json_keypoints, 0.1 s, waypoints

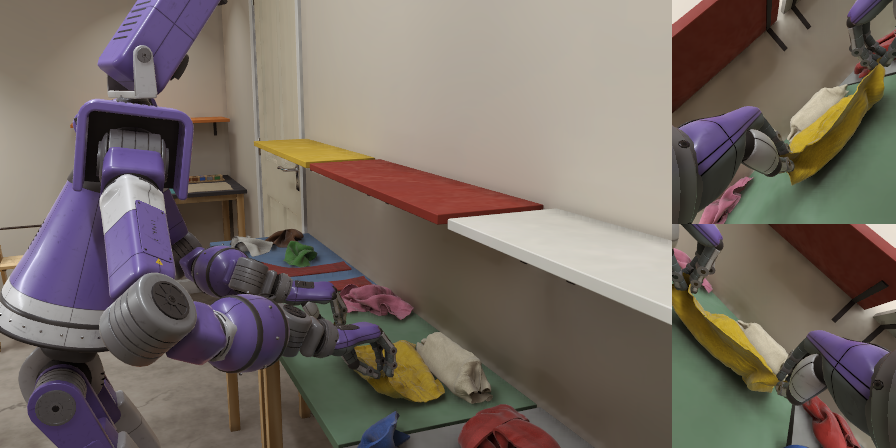R 437 -253 80, 49 0 -87, 84 27 48, 0, tips 15 41 122, 20 55 124, 4 55 124, -13 52 121. L 436 -27 82, 49 0 -87, -84 26 -47, 0, tips 15 -37 125, 22 -50 125, 4 -47 126, -12 -47 122. Base. Camera 17 -1287 605, 31 93 -22, 95 -32 -2
{"right": {"points": [377.8, -252.9, 184.8, 428.7, -255.3, 75.7, 445.4, -249.9, 85.2], "thumb": [14.8, 40.9, 122.0], "index": [20.4, 55.4, 124.3], "middle": [4.0, 55.2, 124.5], "ring": [-12.7, 52.2, 121.5]}, "left": {"points": [377.4, -27.3, 186.4, 427.6, -24.8, 77.0, 444.5, -30.0, 86.5], "thumb": [15.1, -37.4, 125.5], "index": [21.8, -49.5, 125.4], "middle": [4.3, -47.2, 125.5], "ring": [-12.3, -47.3, 121.9]}, "base": [0.0, 0.0, 0.000]}

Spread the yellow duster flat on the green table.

{"right": {"points": [356.2, -253.1, 166.5, 394.4, -255.8, 52.3, 412.1, -250.1, 59.8], "thumb": [16.1, 43.0, 121.3], "index": [21.0, 52.9, 123.4], "middle": [3.9, 55.1, 124.4]}, "left": {"points": [355.6, -27.1, 168.9, 393.3, -24.6, 54.5, 411.2, -30.4, 62.1], "thumb": [16.1, -51.6, 120.9], "index": [20.6, -42.2, 122.8], "middle": [4.4, -43.9, 123.8], "ring": [-12.3, -47.8, 121.8]}, "base": [0.3, 0.1, 0.000]}
